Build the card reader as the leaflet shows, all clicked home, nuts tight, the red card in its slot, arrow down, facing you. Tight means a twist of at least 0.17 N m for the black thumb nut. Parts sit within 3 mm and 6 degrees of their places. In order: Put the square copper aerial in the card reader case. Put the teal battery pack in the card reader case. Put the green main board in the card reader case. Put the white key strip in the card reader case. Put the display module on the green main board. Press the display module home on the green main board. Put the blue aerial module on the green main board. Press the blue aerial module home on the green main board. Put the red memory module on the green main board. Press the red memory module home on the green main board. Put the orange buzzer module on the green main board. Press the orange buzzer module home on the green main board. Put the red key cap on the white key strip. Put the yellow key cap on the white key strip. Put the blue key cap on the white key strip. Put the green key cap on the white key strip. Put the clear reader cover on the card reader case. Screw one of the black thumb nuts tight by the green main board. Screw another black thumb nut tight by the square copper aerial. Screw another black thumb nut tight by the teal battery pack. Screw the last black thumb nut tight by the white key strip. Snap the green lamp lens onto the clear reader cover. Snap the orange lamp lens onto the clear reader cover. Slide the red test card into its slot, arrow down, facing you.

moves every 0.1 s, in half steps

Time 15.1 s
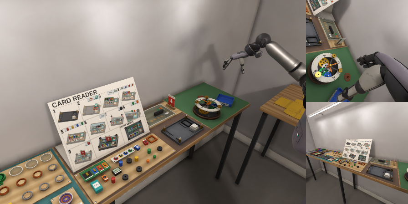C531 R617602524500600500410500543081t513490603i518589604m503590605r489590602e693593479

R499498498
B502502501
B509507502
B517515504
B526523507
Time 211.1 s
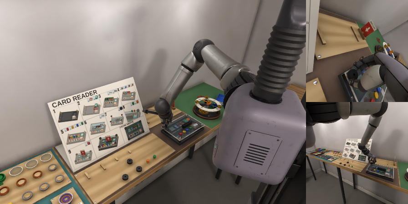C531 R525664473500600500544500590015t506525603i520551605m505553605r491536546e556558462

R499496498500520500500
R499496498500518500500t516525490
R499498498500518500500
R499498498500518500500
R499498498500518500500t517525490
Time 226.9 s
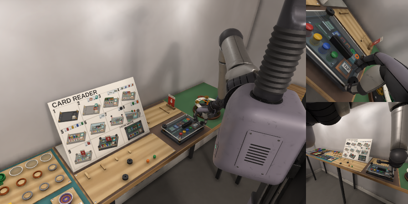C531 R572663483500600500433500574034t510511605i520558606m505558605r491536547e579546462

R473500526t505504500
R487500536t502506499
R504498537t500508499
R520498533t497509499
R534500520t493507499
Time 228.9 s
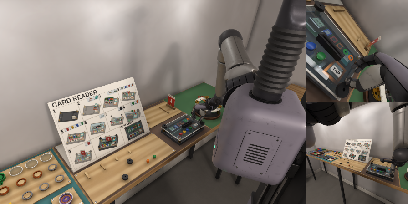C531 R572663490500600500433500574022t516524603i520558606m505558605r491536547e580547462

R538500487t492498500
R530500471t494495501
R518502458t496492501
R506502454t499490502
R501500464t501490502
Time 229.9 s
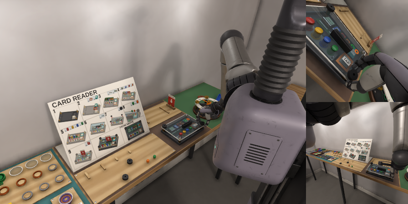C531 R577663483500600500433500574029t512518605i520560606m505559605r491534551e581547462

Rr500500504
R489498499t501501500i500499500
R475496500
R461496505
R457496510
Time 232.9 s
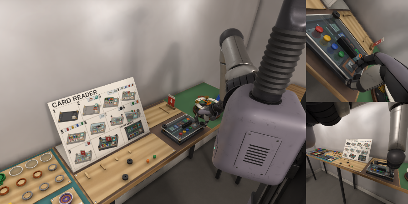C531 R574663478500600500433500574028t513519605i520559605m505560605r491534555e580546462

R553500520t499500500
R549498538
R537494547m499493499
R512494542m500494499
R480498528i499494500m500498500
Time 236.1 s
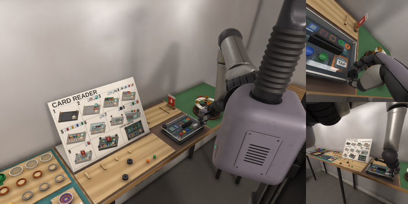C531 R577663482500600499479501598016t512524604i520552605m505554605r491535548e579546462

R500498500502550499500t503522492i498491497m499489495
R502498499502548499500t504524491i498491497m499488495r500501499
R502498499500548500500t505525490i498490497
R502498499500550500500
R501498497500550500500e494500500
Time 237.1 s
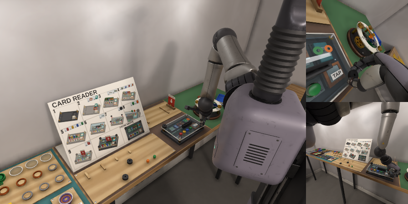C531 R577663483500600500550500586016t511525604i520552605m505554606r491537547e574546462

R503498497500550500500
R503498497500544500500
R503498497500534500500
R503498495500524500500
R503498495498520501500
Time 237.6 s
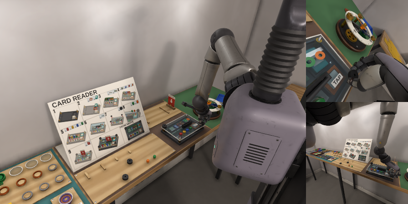C531 R577663483500600500572500570016t511525604i520551605m505554606r491537547e572547462

R503498495498518501500
R503498495500518500500
R503498495500518500500e507504502
R503498495500518500500t507524490m499486493
R503498495500516500500
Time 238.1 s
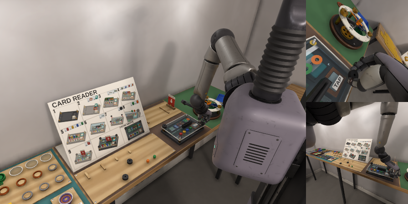C531 R577663483499600500580500560015t511525604i520551605m505555606r491537547e572547462

R503498495500516500500
R503498495499516498500
R503498495499518498500
R503498495500524500500
R503498495500534500500
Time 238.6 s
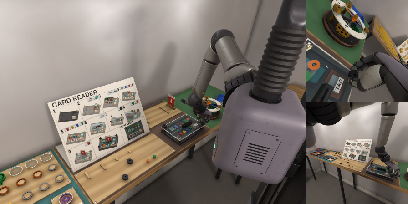C531 R577663483500600500586500550015t512525604i520551605m504555605r491537547e573548462

R503498495500544500500
R503498495500550500500
R502498493498544501500t508524491i498490496m500485493
R502498493498534501500
R502498493500524500500
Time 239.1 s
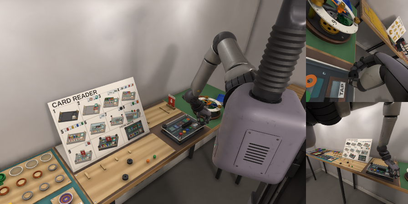C531 R577663483500600500598500521015t511525604i520551605m505555605r491537547e575550463

R502498493500520500500
R501498491500518500500
R499498496500498500500
hold
hold
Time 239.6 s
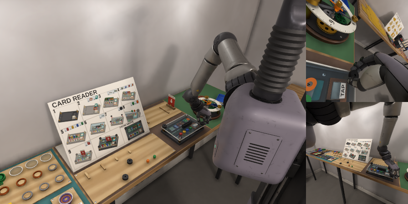C531 R577663483500600500598500518015t512525604i519551605m505555605r491537547e576550463

R501498496
hold
R499498498
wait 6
Rt509524490m499484492
hold
Rt505513497i499495499m500491497
Rt499500500i500501500m501500500
Rt499499500i500502500m501501500
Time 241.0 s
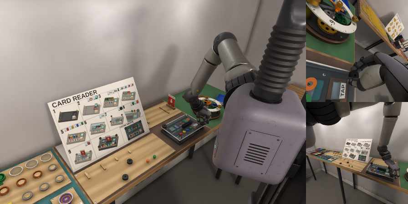C531 R577663483500600500598500518017t512524604i519551605m505556606r491537547e576550463

Rt500498500i500503500m500503500
Rt501497500i500503500m500503500
Rt501495500i500505500m500504500r500499502
Ri500506500m500502500r500499504
Ri500504500m500500499r500499504
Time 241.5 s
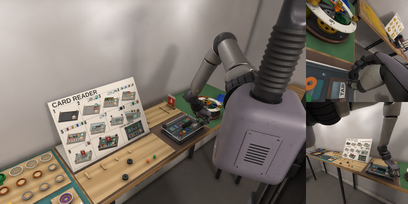C531 R577663483500600500598500518027t512519604i520558605m505561606r491536549e576550463

Rt500499500r500499505
Rr500499504
R497488497r500499504
R491468492
R473454477500498500500
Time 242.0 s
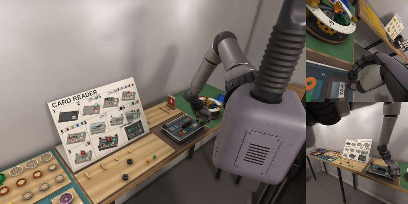C531 R576662483500600500598500518029t512518604i520560605m505560605r491534555e575549463

R448454458500496500500
R423466441500490500500t501501500
R407482432500482500500
R399494426500474500500
R394498424500472500500
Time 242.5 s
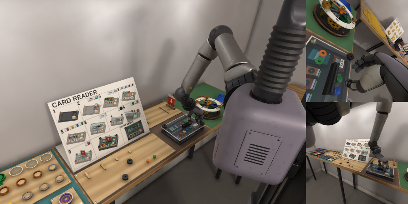C531 R563655473500600500597500525028t513519604i520560605m505560605r491534555e568544461

R393498422500470500500
R393498422500470500500
R393500422500470500500
R393500422500470500500
R395500421498470501500
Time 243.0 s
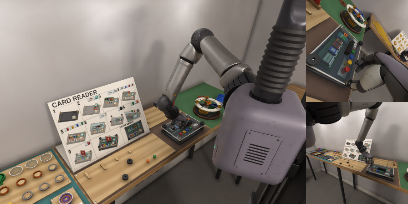C531 R540655457500600501589499546028t513519604i520560605m505560605r491534555e549547457

R395498421498470501500
R395498421498472501500
R395498421499472503500
R395500421501470502500
R395500421500470500500
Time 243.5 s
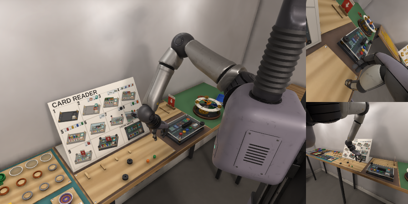C531 R517655440500600500577500564028t513519604i520560605m505560605r491534555e530550445

R396498423500470500500
R396498423498470501500
R399502424498472501500
R404510427500474500500
R420522438501480502500
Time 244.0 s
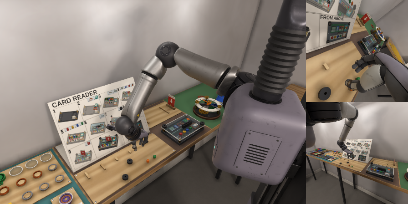C531 R492656422501600500559499581028t513519604i520560605m505560605r491534555e516556430

R443536456
R468538475499494503500
R486526490
R497510497
hold
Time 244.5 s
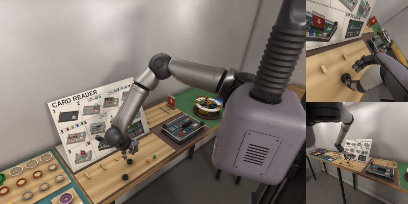C531 R484662416500600500554500584028t513519604i520560605m505560605r491534555e512563424

hold
hold
hold
R502498499
R504498501
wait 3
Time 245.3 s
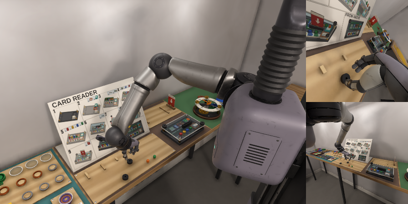C531 R485662417500600500554500584028t513519604i520560605m505560605r491534555e512562424

hold
R503510495502500499500t500498500i500502500m500501500
R506520492
R506530492
R504532494
R503530497
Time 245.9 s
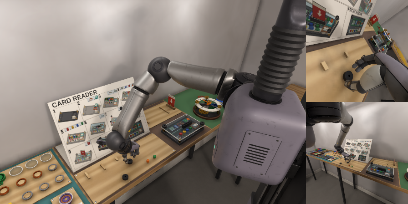C531 R485666416500600500554499584031t513517604i520561605m505561605r491534555e511566423

R501522497
R501514497
hold
hold
hold
Rt500505500i500497500m500496500
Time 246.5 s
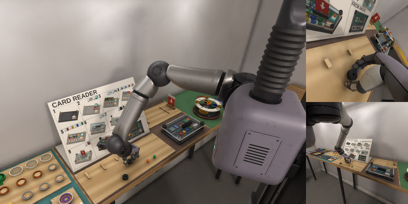C531 R485670416500600500554500584031t513517604i520561605m505561605r491534555e511569422

Ri500496500
Rt500505500i500496500m500496500
Rt500505500i500496500m500496500
Rt500504500i500496500m500496500
Rt500504500i500496500m500496500
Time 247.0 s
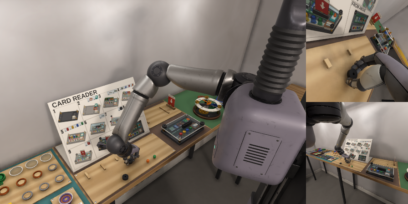C531 R486670416500600500554500584020t513523605i520556605m505555605r491534555e511569422

Rt500502499i500499500m500499500
Rt501508498i500498499m500498499r500500499
Rt501513496i499496499m500496498r500500497
Rt501514495i499494498m500494497
R499496498t501514496i499493498m499493497
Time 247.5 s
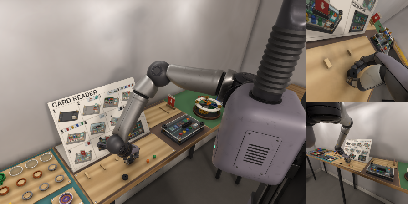C531 R485670416500600500554500584017t513526604i520556605m506555605r491534553e511569422

R499482498t501512497i499492498r500500498
R502464499r500500498
R506442506500498500500t501513496m500494498r500500498
R516428516500496500500r500501498
R537434542500490500500
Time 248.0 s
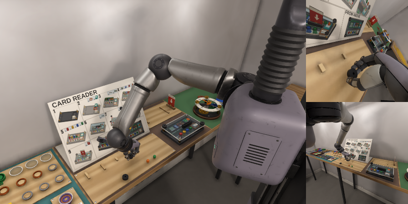C531 R486662417500600500554500584017t513525604i520556605m505554605r491534550e512561425

R558450567500484500500r500501498
R576472586499478498500
R583488595499474498500
R586496598500472500500r500501498
R586498598500472500500
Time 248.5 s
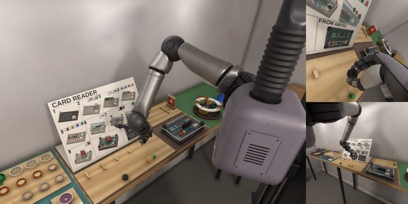C531 R501656435500600500539500592017t513525604i520556605m505554605r491536548e523550438

R585498596502472499500
R585498596502472499500
R585498596502472499500
R586498598500472500500
R586500598500472500500
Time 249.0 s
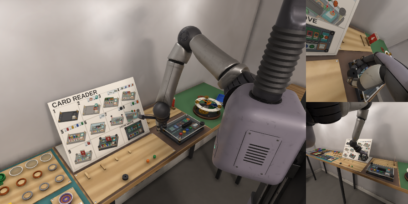C531 R518655454500600500521500598017t513525604i520556605m505554605r491536547e539543450

R585500596500472500500
R585498596502472499500
R585498596502470499500
R585498596502470499500
R586498598502472499500
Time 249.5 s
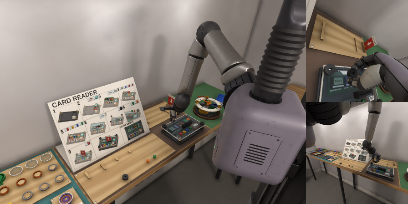C531 R538656478500600500497500600017t513525604i520556605m505554605r491536547e557540457

R586498598502472499500
R583500595502474499500
R575504585499480498500
R564508571499488498500
R548516554
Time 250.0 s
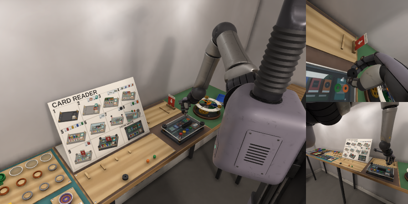C531 R555656498500600500480500598017t513525604i520556605m505554605r491536547e572541460

R530522534502498499500
R517518518
R506510506
hold
hold
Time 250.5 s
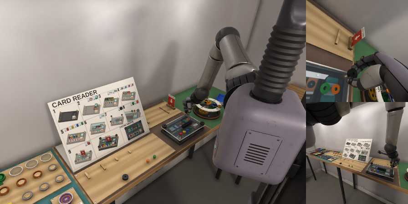C531 R559660503500600500479500598017t513525604i520556605m505554605r491536547e576545461

hold
hold
hold
R497498497
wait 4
R501500497
R501502496
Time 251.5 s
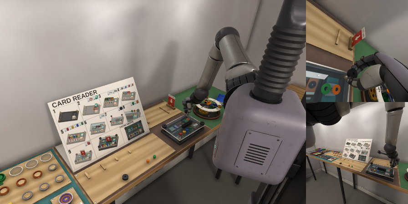C531 R559660503500600500479500598017t513525604i520556605m505554605r491536547e576545461

R501504496
R499506498e511510502
R499508498
R500508500
R499508498
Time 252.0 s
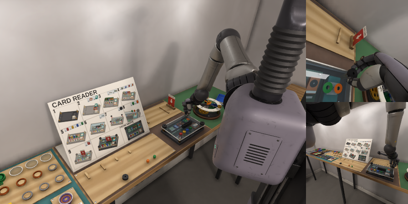C531 R559661502500600500479500598017t513525604i520556605m505554605r491536547e577547462

R499508498
R499506498
hold
hold
Rt500509497i499494498m500496499
R496500501t500503499i500498499m500499499
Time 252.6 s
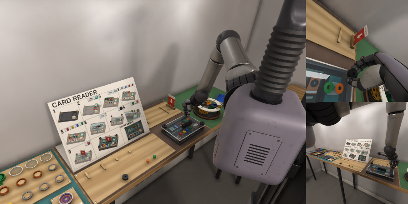C531 R559663502500600501479500598017t512525604i520556605m505554605r491536547e578548462

R484498510t500499500i500501500m500501500
R471498520t500498500i500503500m500502500
R464496531t501498500i500504501m500504501
R470498537500498500500i500503500m500504500
R486498541
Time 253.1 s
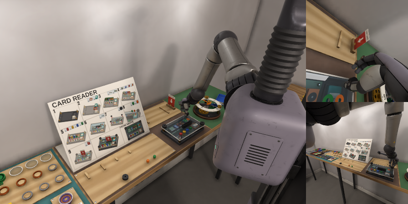C531 R555663505500600500479500598030t512515605i520558605m505556605r491536547e575549463

R506498538t500508499
R524498528t498508498
R535498516
R535498499t497502499
R533498485t498498500r500499501
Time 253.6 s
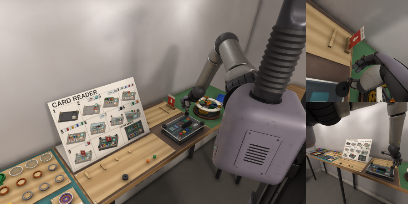C531 R559663512500600500478500598022t513524603i520559605m505558605r491536547e578550463

R520498472t500496501r500499503
R507500464r500499504
R492500463t501496501r500499503
R476500468t502494501
R466498482t503494501
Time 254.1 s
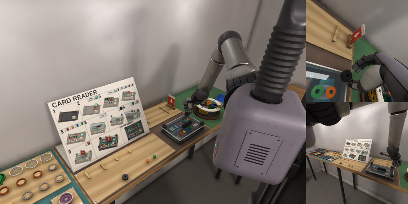C531 R561663507500600500478500598024t510522603i520559605m505558605r491535550e579549462

R458498495t505495501
R463498515t507499501
R472498529t507503501
R487498536t505506500
R504498537t502509499
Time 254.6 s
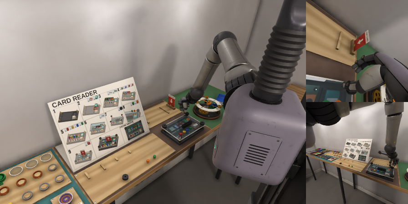C531 R554663508500600500478500598032t516514605i520559605m505558605r491535551e575550463

R522500526t499508499
R532500514t497506499
R535500497t496503500
R532498483t495500500
R521498470
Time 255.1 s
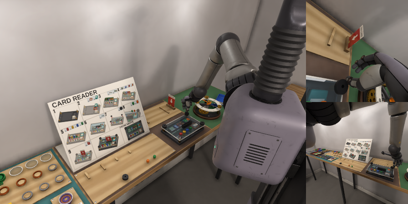C531 R560663511500600500478500598021t515525604i520559605m505558605r491535551e579550463

R509498463t496496500
R492500463t498494501
R476500468t500492501
R465498482t502492501
R458498495t505493501e486506503
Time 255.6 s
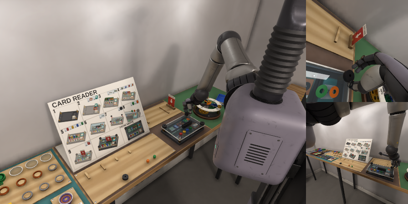C531 R560663505500600500478500598026t506520604i520559605m505558605r491535551e578549462

R460498513t508497501e486508503
R471498527t509502501
R487498536t507506500
R505498539t504509500
R520498529t500511499
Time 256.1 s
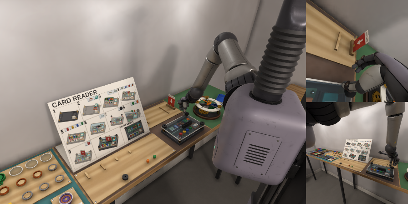C531 R554663510500600500478500598033t518513605i520559605m505558605r491535551e576550463

R534500518t497510499
R536500501t495507499
R535500484t493503499
R522498471t494499500
R509498463t496497500
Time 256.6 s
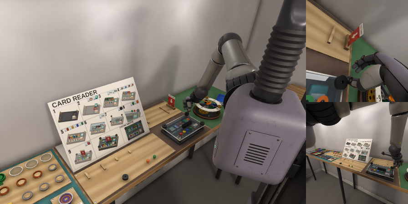C531 R561663510500600500479500598021t513526603i520559605m505558605r491535551e581550463

R490498465t497495501
R477500470t499494501
R466500482t501493501
R458498495t505493501
R460496513t508496501
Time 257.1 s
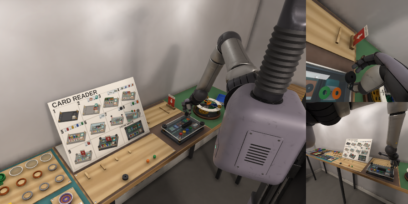C531 R558663505500600500478500598030t505516604i520559605m505558605r491535551e578549463

R467498528t510501501
R485498537t509507500
R505498539t506510500
R523498530t502511499
R534498518t499508499
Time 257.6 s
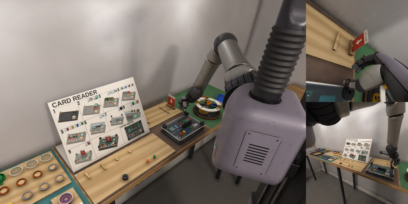C531 R555663511500600500478500598028t519519605i520559605m505558605r491535551e577551463

R538500500t495505499
R533498485t495501500
R521500470t495498500
R506498462t496497501
R492500456t498494501
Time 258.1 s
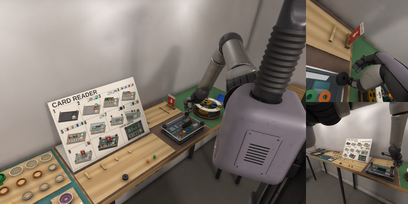C531 R561663509500600500478500598021t512525603i520559605m505558605r491535551e581550463

R481500456t499494501
R482502466t502493501
Rt504495501
Rt503498500m500501500r500500501
R498498501t501500500r500499503
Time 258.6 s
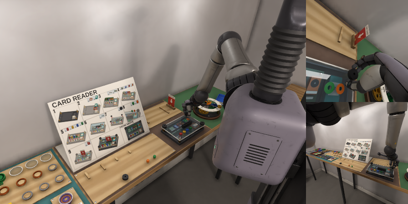C531 R559664503500600500478500598028t512518604i520559605m505559605r491535551e580549463

Rm500501501
R496496501
R484496508r500500502e501504502
R472494518
R469496527
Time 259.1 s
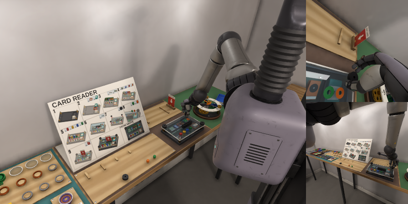C531 R557663504500600500478500598030t512517605i520559605m505560606r491534554e579549463

R475496534t501503500
R489498537
R506498538t500508499
R524500528t498508499
R535498516t496507499
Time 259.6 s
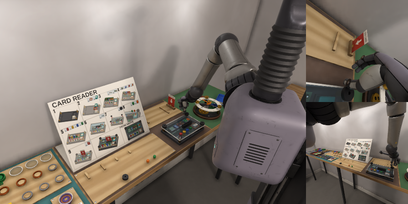C531 R555663512500600500478500598027t516520604i520559605m505560606r491534555e578551463

R537500496
R532498483t497501500
R520498472t499498500
R504498463t500496501
R469498451t501495501
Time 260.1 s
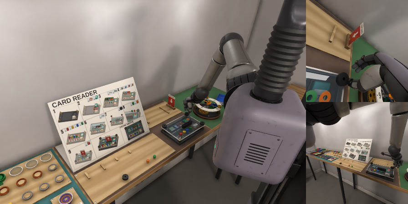C531 R561663509500600500478500598024t511523604i520559605m505560606r491534555e582550463

R440496442t502494501
R453496442t506494501
R487496456t510499501
R537500479500502500500t503501500
R559498501t500502500
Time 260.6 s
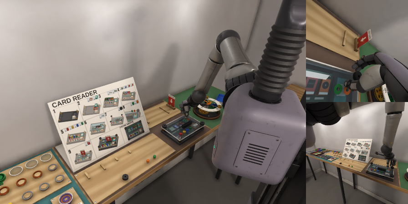C531 R556662499500600501478499598032t514517605i520559605m506564606r491534555e579548462

R563496517e516494497
R548492528i500499500m500493498
R515496533i499494500m500497499
R479500532m500499500
R451506517i500499500m500501500
